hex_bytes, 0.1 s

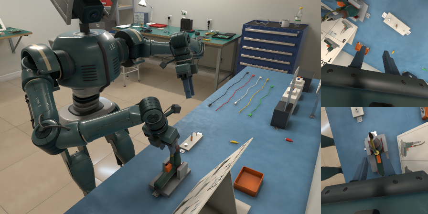R 25 523 676, 25 91 33, 81 -1 -59, 34. L 118 404 868, 20 94 -29, 34 21 92, 44. Base. Camera 1477, 0 47 88, 100 0 0

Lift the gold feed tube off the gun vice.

7FB80E828800800800C3F8008008007FE7FF8EA9A5800800800
